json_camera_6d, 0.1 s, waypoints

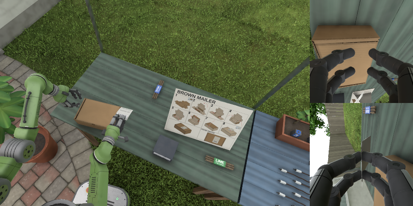R -190 84 991, 24 -65 72, -11 72 69, 0, tips 18 -4 145, 18 6 146, -18 6 145, -18 -4 145. L -464 -14 1049, 35 31 88, 17 -95 27, 22, tips 19 19 147, 18 -19 146, -18 -19 146, -18 19 147. Base. Camera 1079, 3 -48 -88
{"right": {"position": [-0.190, 0.084, 0.991], "rotation": [0.966, 0.239, -0.100, -0.107, 0.720, 0.686], "gripper": 0.000, "thumb": [0.018, -0.004, 0.145], "index": [0.018, 0.006, 0.146], "middle": [-0.018, 0.006, 0.145], "ring": [-0.018, -0.004, 0.145]}, "left": {"position": [-0.464, -0.014, 1.049], "rotation": [-0.920, -0.058, 0.388, 0.173, -0.948, 0.268], "gripper": 0.022, "thumb": [0.019, 0.019, 0.147], "index": [0.018, -0.019, 0.146], "middle": [-0.018, -0.019, 0.146], "ring": [-0.018, 0.019, 0.147]}, "base": [0.000, 0.000, 0.000]}

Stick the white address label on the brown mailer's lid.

{"right": {"position": [-0.257, 0.078, 0.992], "rotation": [0.966, 0.239, -0.099, -0.108, 0.720, 0.686], "gripper": 0.000, "thumb": [0.018, 0.024, 0.126], "index": [0.018, -0.033, 0.115], "middle": [-0.018, -0.032, 0.116], "ring": [-0.018, 0.035, 0.116]}, "left": {"position": [-0.416, -0.011, 1.054], "rotation": [-0.923, -0.065, 0.380, 0.179, -0.945, 0.272], "gripper": 0.023, "thumb": [0.019, 0.019, 0.147], "index": [0.018, -0.019, 0.147], "middle": [-0.018, -0.019, 0.147], "ring": [-0.018, 0.019, 0.147]}, "base": [0.000, -0.001, 0.000]}
